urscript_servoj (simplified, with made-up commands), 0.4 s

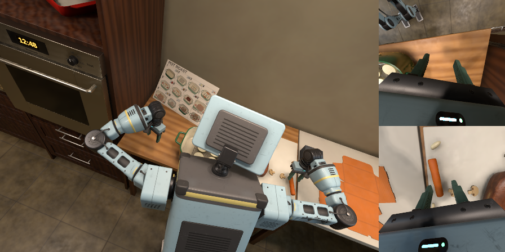R joints 117 96 -86 115 95 -103 20, 322 -517 951, -17 0 -99, 1 100 0, 47. L joints 125 69 -78 125 105 -108 24, 380 328 1031, -6 4 -100, 56 83 0, 60. Torso joints 400. Base. Camera -362 202 2081, 63 -5 -77, 11 -98 15
right: servoj([2.0492, 1.6825, -1.4959, 2.0055, 1.6597, -1.7993, 0.3453])
right: rq_move(147)
left: servoj([2.1756, 1.2123, -1.3573, 2.1733, 1.8356, -1.8828, 0.4136])
left: rq_move(116)
set_torso([0.400])
set_base([0.000, 0.000, 0.0000])

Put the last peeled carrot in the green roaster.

right: servoj([2.0396, 1.7030, -1.4945, 1.9946, 1.6494, -1.7992, 0.3421])
